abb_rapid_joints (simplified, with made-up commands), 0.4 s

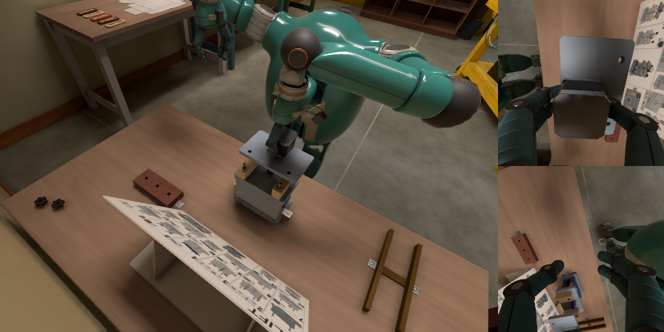R joints 113 84 -62 122 -54 104 83, 314 -228 338, 0 1 -100, -97 23 0, 50, tips 0 -34 145, 12 33 147, -12 33 147. L joints 105 51 -66 97 -75 101 70, 445 92 259, 0 1 -100, 100 -3 0, 48, tips 0 32 145, 12 -33 146, -12 -33 146. Torso joints 476. Base. Camera 870 254 682, -57 -33 -75, -56 83 6
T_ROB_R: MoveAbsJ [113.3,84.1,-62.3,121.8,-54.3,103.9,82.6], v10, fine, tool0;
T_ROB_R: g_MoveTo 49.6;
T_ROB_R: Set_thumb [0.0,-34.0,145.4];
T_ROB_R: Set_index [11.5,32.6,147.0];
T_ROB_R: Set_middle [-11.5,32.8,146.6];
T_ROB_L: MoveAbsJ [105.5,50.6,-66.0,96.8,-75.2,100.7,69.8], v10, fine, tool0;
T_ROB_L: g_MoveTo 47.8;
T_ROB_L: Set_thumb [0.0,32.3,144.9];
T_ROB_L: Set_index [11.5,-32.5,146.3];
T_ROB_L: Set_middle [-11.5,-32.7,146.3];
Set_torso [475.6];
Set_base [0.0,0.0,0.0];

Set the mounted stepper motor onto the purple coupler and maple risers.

T_ROB_R: MoveAbsJ [113.4,84.4,-62.2,121.8,-54.2,103.9,82.6], v10, fine, tool0;
T_ROB_R: g_MoveTo 49.3;
T_ROB_R: Set_thumb [0.0,-34.3,145.4];
T_ROB_R: Set_index [11.5,32.7,147.0];
T_ROB_R: Set_middle [-11.5,32.9,146.5];
T_ROB_L: MoveAbsJ [104.1,48.7,-68.5,98.9,-77.5,96.3,73.2], v100, fine, tool0;
T_ROB_L: g_MoveTo 32.8;
T_ROB_L: Set_thumb [0.0,-0.6,132.1];
T_ROB_L: Set_index [11.5,-4.8,138.3];
T_ROB_L: Set_middle [-11.5,-4.9,138.3];
Set_base [0.2,-0.2,0.0];
